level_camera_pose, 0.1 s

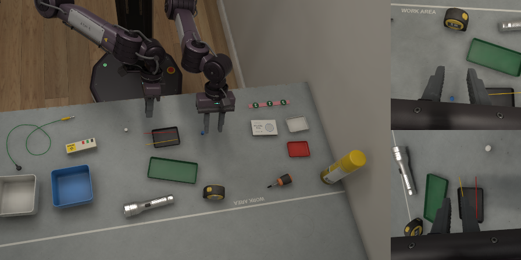R -37 1049 528, -3 86 -51, -18 49 85, 14. L 168 1008 461, 6 86 -50, -99 0 -13, 32. Camera 1196, 10 91 41, 99 -11 0
R491762382497586449482549585014 L542752365506586450401500487032

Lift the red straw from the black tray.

R491767382 L542757365
